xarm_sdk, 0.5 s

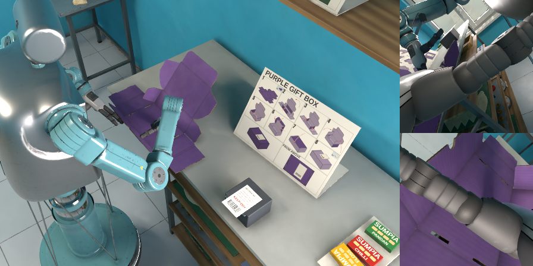R 422 -84 817, 0 -30 -95, 8 95 -30, 96, tips 122 1 31, 26 149 89, 4 160 94. L 249 161 805, 9 -19 -98, -41 89 -21, 96, tips 122 -1 31, 27 -143 96, 6 -154 101. Base. Camera -55 -1107 2091, 35 57 -74, 85 -53 -1
right.set_servo_cartesian([422.5, -84.4, 817.4, -162.6, 1.0, 175.8])
right.set_gripper_position(850)
right.move_thumb(122.0, 0.8, 31.4)
right.move_index(25.6, 148.9, 89.0)
right.move_middle(4.2, 159.6, 93.9)
left.set_servo_cartesian([248.9, 161.2, 805.1, -167.7, 0.3, -154.9])
left.set_gripper_position(850)
left.move_thumb(121.7, -0.6, 31.3)
left.move_index(26.9, -143.4, 96.4)
left.move_middle(6.1, -154.3, 100.8)
base.move(0.0, 0.0, 0.0)

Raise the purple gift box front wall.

right.set_servo_cartesian([420.5, -90.8, 807.3, -158.1, 0.1, 175.4])
right.move_thumb(121.9, 0.3, 31.2)
right.move_index(26.8, 143.5, 97.1)
right.move_middle(5.2, 143.6, 111.9)
left.set_servo_cartesian([310.7, 175.6, 834.9, -181.1, 0.1, -158.3])
left.move_thumb(121.7, -0.4, 31.3)
left.move_index(26.9, -143.9, 95.8)
left.move_middle(-3.8, -151.9, 104.0)
base.move(0.1, 0.0, 0.0)
